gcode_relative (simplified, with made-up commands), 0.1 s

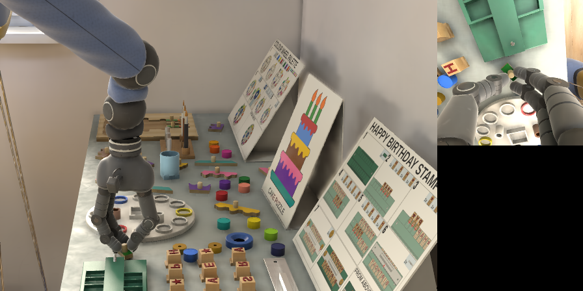R 399 -574 34, -1 0 -100, -90 44 1, 3, tips 0 -12 177, 15 15 178, -15 11 178. Camera 292 -1867 648, 21 93 -31, 98 -21 2

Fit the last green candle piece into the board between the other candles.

G91 G1 X0.1 Y2.7 Z11.8 A0.0 B0.0 C0.0 S0.0
